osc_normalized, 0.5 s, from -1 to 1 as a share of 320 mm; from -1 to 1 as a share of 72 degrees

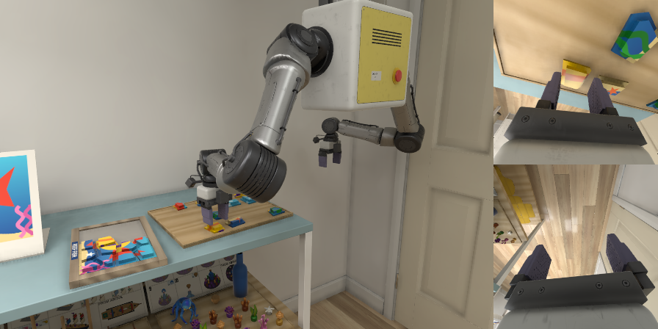R 338 -356 940, 0 0 -100, 0 -100 0, 94. L 217 375 907, 0 0 -100, 6 -100 0, 47. Base. Camera -565 893 1287, 75 -62 -23, -64 -77 -2

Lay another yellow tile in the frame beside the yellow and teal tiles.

[0.000, 0.000, 0.000, 0.000, 0.000, 0.000, -1.00, 0.001, 0.002, -0.029, 0.000, 0.000, 0.000, 0.00, 0.000, 0.000, 0.000]
